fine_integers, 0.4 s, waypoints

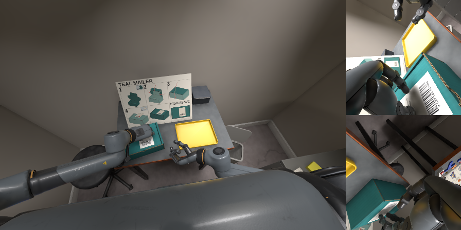R 332 -48 998, 83 55 -14, -52 64 -57, 12, tips 17 26 124, 25 66 125, 6 43 75, -13 40 67. L 435 86 958, 42 4 -91, -27 96 -8, 12, tips 18 -27 124, 25 -68 125, 6 -44 75, -13 -40 67. Base. Head -9 57. Camera 118 -11 1615, 53 -8 -84, -15 -99 0
33155,-4761,99794,-9682,14135,-257,1206,1661,2629,12378,2525,6622,12499,560,4348,7501,-1308,4000,6679,43464,8644,95766,-3940,26800,-238,1237,1835,-2686,12382,2537,-6751,12517,560,-4395,7506,-1311,-4030,6650,0,0,0,-1516,10000

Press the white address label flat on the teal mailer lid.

33308,-6219,100020,-9639,14119,-400,1233,1691,2717,12411,2488,6616,12498,560,4334,7509,-1310,3999,6689,43150,8587,94416,-3947,26801,-237,776,1747,-3086,12254,2516,-6212,12357,560,-4406,7542,-1331,-4026,6660,-6,0,0,-1496,9986
